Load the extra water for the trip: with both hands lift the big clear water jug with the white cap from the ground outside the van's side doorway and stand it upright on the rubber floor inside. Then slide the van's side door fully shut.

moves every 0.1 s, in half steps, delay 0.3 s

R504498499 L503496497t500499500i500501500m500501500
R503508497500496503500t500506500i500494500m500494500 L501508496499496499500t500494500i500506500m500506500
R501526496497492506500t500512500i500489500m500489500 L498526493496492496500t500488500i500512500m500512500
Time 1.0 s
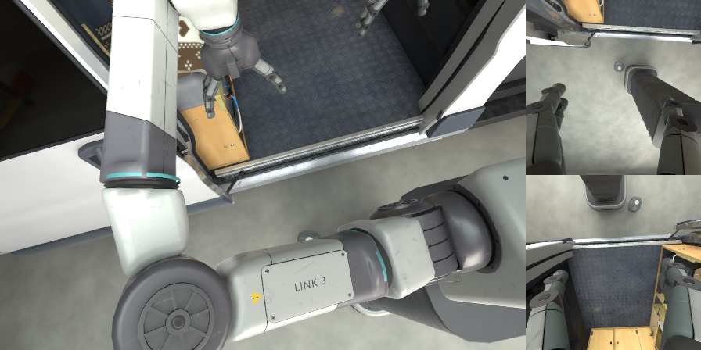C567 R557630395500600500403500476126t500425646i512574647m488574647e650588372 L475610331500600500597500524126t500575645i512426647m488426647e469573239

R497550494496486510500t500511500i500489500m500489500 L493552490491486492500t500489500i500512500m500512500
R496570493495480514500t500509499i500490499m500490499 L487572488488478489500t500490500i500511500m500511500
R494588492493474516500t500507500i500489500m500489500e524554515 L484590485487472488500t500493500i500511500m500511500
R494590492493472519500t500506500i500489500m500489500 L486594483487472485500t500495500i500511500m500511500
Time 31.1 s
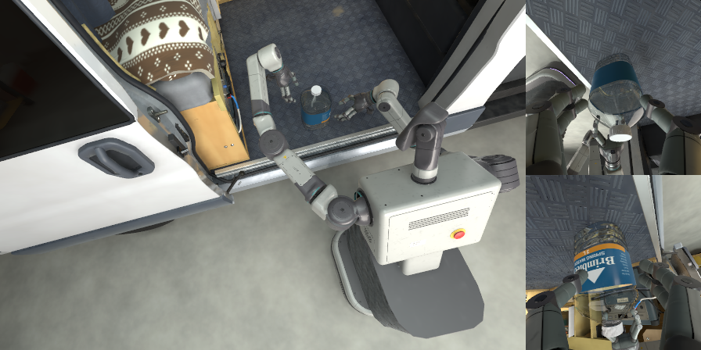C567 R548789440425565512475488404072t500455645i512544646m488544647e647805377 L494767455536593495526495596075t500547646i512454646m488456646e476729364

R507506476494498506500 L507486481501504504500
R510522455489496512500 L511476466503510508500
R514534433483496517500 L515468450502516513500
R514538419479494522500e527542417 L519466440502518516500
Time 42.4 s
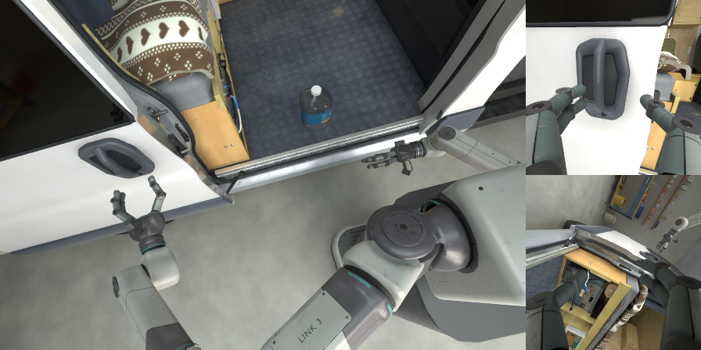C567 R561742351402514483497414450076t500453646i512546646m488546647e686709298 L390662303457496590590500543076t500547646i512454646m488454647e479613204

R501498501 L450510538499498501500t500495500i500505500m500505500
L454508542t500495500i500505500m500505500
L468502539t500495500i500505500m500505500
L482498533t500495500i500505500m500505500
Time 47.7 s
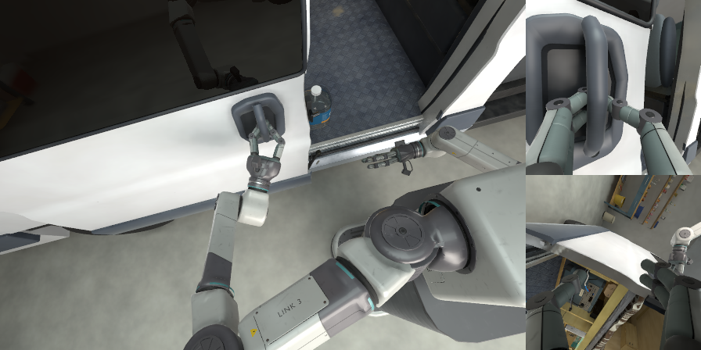C567 R561742351402513483497414450076t500453646i512546646m488546647e686708298 L485664347526478594597501474000t500491636i512484644m488485642e470621215

L625500531503510497500
L627500533504510496500
L627500533503510497500
L628500534503510497500
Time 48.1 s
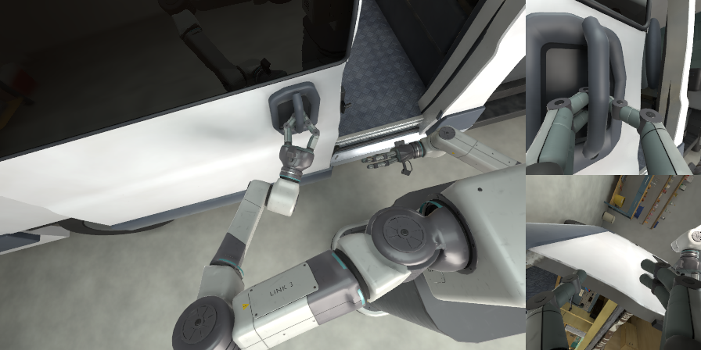C567 R561742351402513483497414450076t500453646i512546646m488546647e686708298 L509664352532476592595500468000t500491637i512484644m488486642e464625225

L628500534503508497500
L628500534503508497500
L629500533503508497500
L629500533
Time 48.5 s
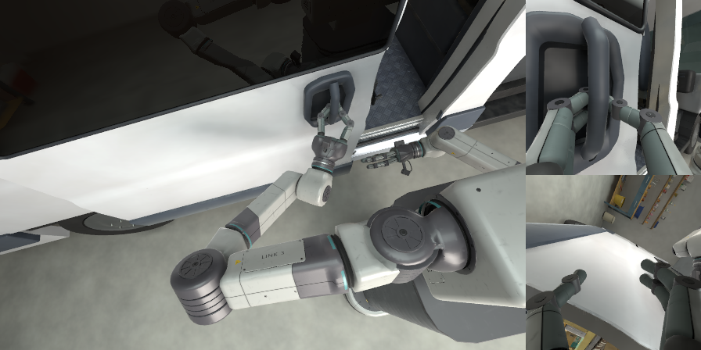C567 R560742351402513483497414450076t500453646i512546646m488546647e686708298 L532664358535474590593500464000t500491637i512485644m488486643e457631245

L628500531501506499500e530556639
L626500530e544556634
L624500530e555558622
L621500530500504497500e564558612
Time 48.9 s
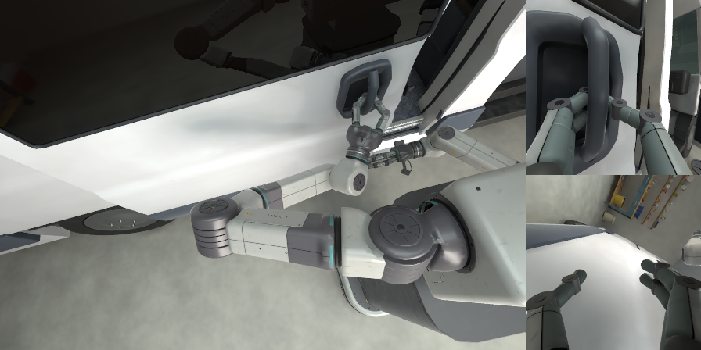C567 R561742351402513483497414450076t500453646i512546646m488546647e686708298 L556664364537473589592500462000t500491636i512485644m488486643e457640273

L615500527e568554599
L605500526e572546586
L594500524500502497500e569530578
L583500527t500494495m500510497e566522567
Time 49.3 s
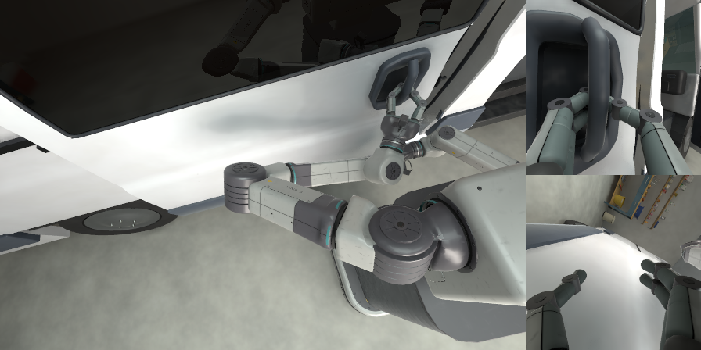C567 R561742351402513483497414450076t500453646i512546646m488546647e686708298 L579664370538473589592499461000t500491636i512485644m488486643e468652299

L569500535e558518553
R503498500 L556500548500500500500i500510496e550512543
L551500560t500492494m500508498
L555500561t500493495
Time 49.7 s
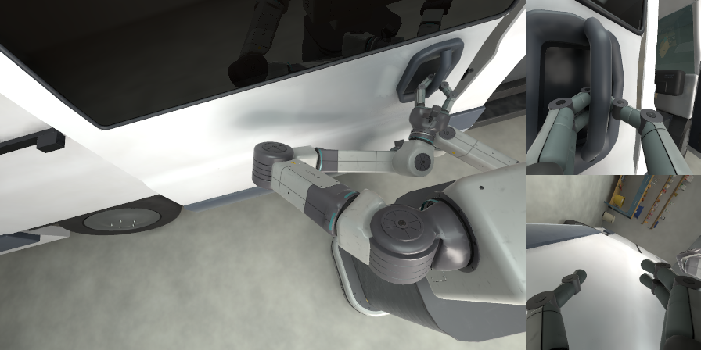C567 R561742351402513483497414450076t500453646i512546646m488546647e686709298 L597664375538473589592499461000t500492637i512487644m488489642e483660315

R504500501 L558500564499502499500t500494496i500510496m500509497
L562500565
L561500564500502500500
L558500561500502500500
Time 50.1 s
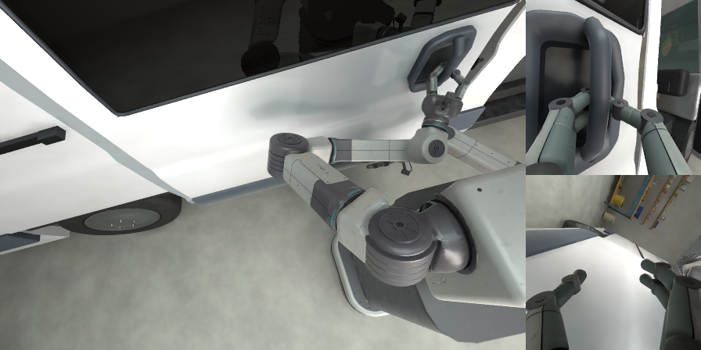C567 R560742351402513483497414449076t500453646i512546646m488546647e686709298 L606664384536473589593499462000t500492636i512487644m488488642e493662323

L549500556499500499500
L542500551e543494525
L535500545
R501498501 L530500538
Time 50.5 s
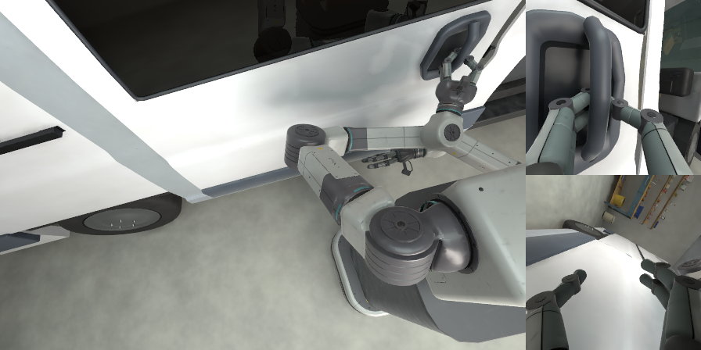C567 R561742351402513483497414450076t500453646i512546646m488546647e686709298 L617664395535475590593499464000t500492636i512487643m488489641e504664329

L532500533500500500500
L535500530
L539500526
R504498501 L537500519
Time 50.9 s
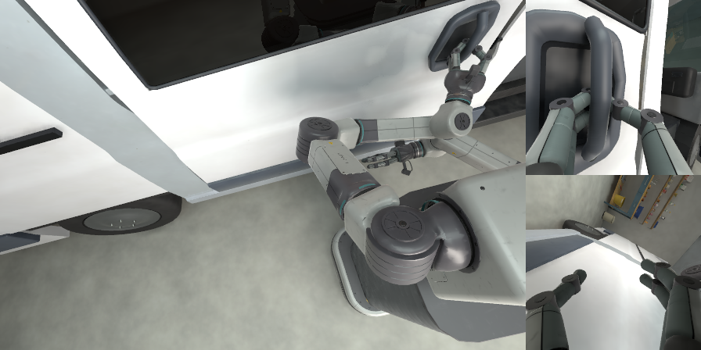C567 R561742351402513483497414450076t500453646i512546646m488546647e686709298 L623664402534475591593498464000t500492636i512488643m488490641e511663333

L528500508
hold
hold
hold
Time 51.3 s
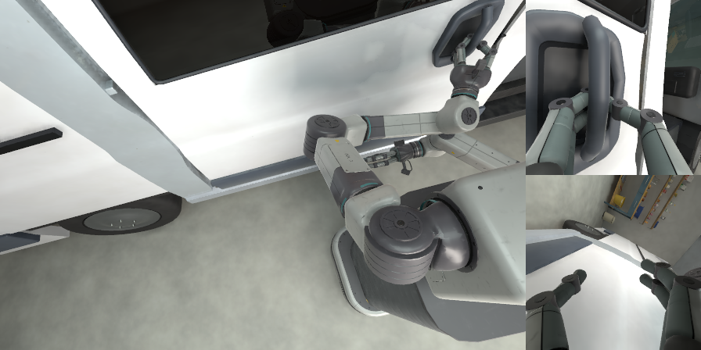C567 R560742351402513483497414450076t500453646i512546646m488546647e686708298 L626664406533475591594499466000t500491636i512487643m488488642e517664335

L500498497t500496497i500508497m500508498
L479494488t500499499i500503499m500503499
L476494485t500500499i500499500m500499500
L476494482t500500499i500498500m500497500
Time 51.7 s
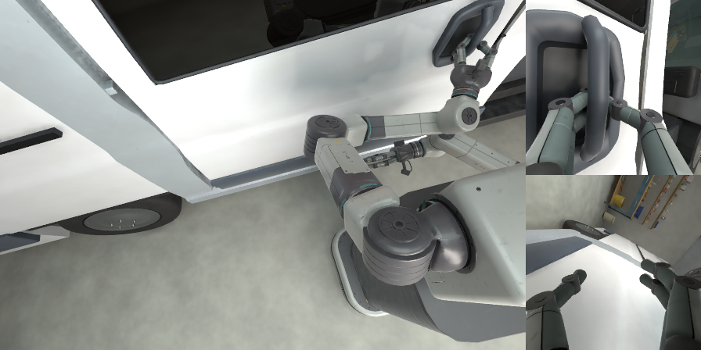C567 R560742351402513483497414450076t500453646i512546646m488546647e686708298 L626664406533475591594499466000t500491636i512487643m488487642e517664335

L473494482t500500499i500497500m500496500
L471494478t500500499i500497500m500495500
L474494469t500504499i500493500m500489501
L477494461t500519501i500484502m500479503
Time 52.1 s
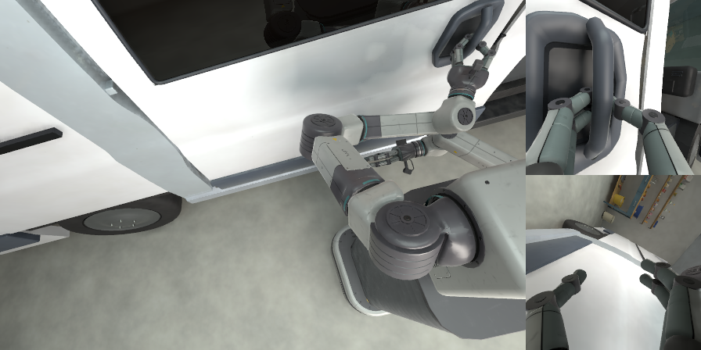C567 R562742352402513483498413450076t500453646i512546646m488546647e686709298 L624664405535476590593498464000t500496638i512485644m488489642e512663334

L485496449t500526500i500478501m500473502
L497498439t500526499i500480500m500475501e494508494
R503498500 L510500440t500514501i500494500m500491501e506512497
L516500435t500503502i500503501m500503501e507518493
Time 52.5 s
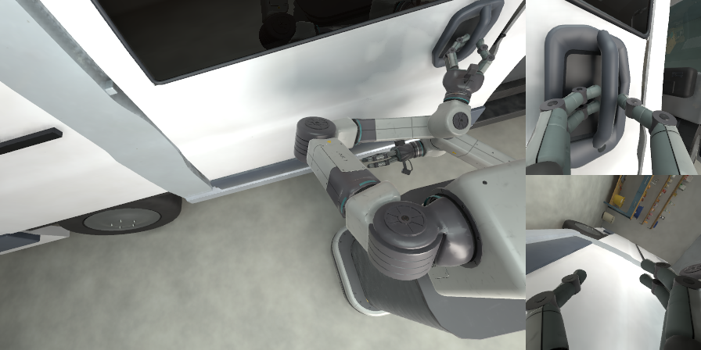C567 R561742351402513483497414450076t500453646i512546646m488546647e686709298 L620664400534475590593498464026t500516643i512473646m488472645e509663332

R503498503 L514500430t500497502i500508501m500509501e505520491
L510498432i500507500m500508500e505518491
L503498445i500505500m500507500
L496496458m500506500
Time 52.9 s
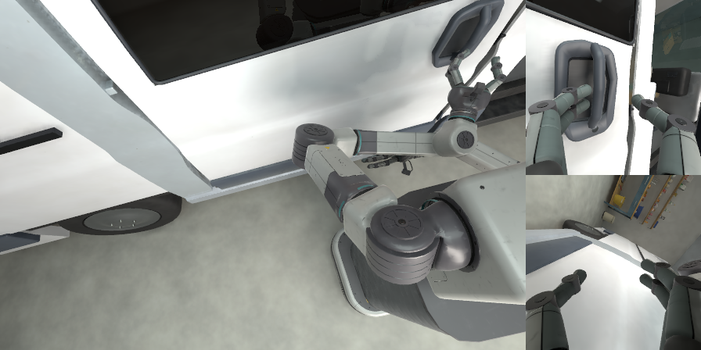C567 R561742351402513483497414450076t500453646i512546646m488546647e686709298 L621664388534475590593498464057t500534644i512462646m488458646e508666330

L495498476
hold
R500498500
hold
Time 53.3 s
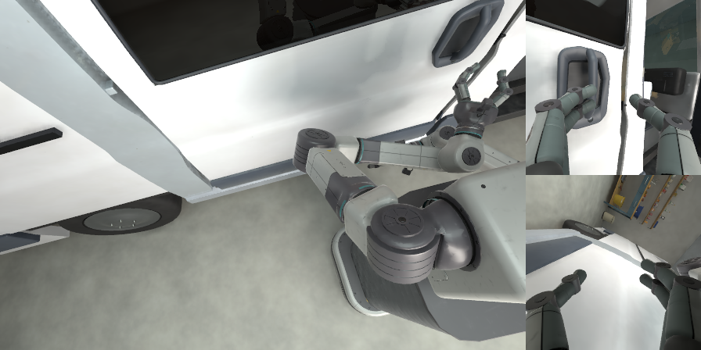C567 R561742351402513483497414450076t500453646i512546646m488546647e686709298 L622664375534475591593498464046t500531645i512469646m488468646e509669328

hold
L500496497
L499496496
L497496494
hold
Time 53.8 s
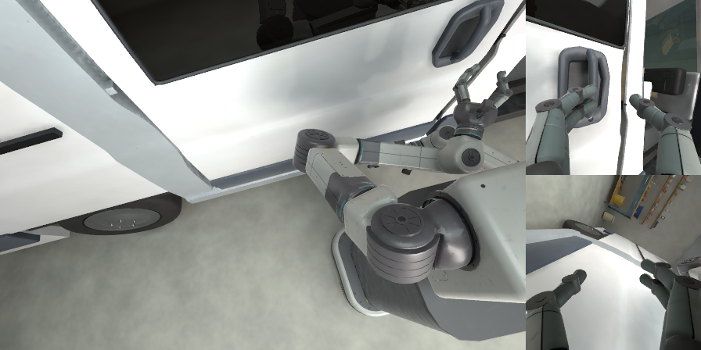C567 R561742351402513483497414450076t500453646i512546646m488546647e686709298 L622664375534475590593498464045t500531645i512469646m488469646e509670328

hold
hold
hold
hold
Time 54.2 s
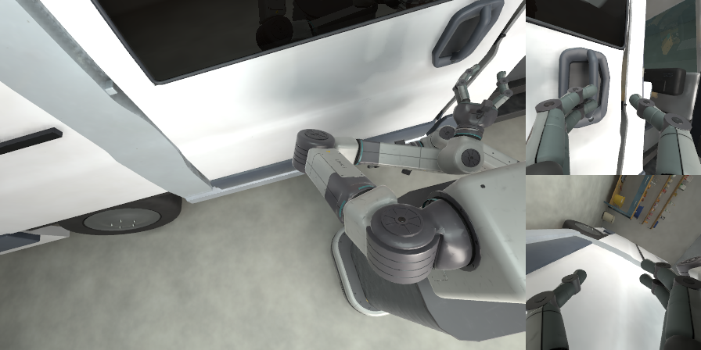C567 R561742351402513483497414450076t500453646i512546646m488546647e686709298 L622664375534475590593498464045t500531645i512469646m488469646e509670328

hold
hold
hold
hold
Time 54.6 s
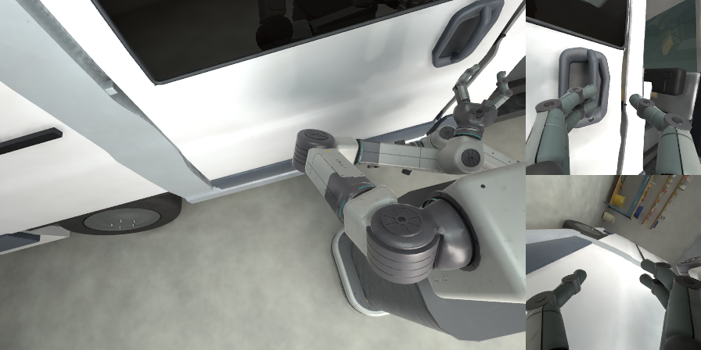C567 R561742351402513483497414450076t500453646i512546646m488546647e686709298 L622664375534475590593498464045t500531645i512469646m488469646e509670328

hold
hold
hold
hold
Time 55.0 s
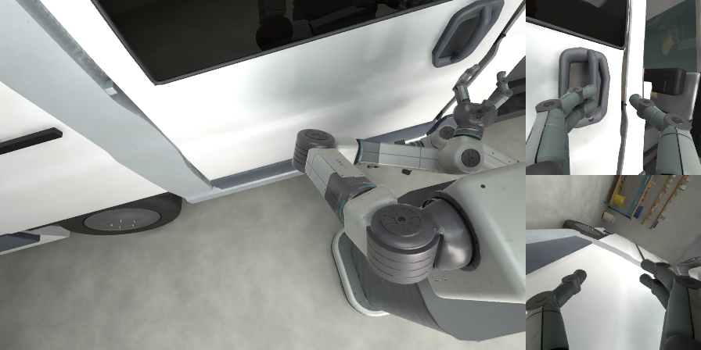C567 R561742351402513483497414450076t500453646i512546646m488546647e686709298 L622664375534475590593498464045t500531645i512469646m488469646e509670328

done
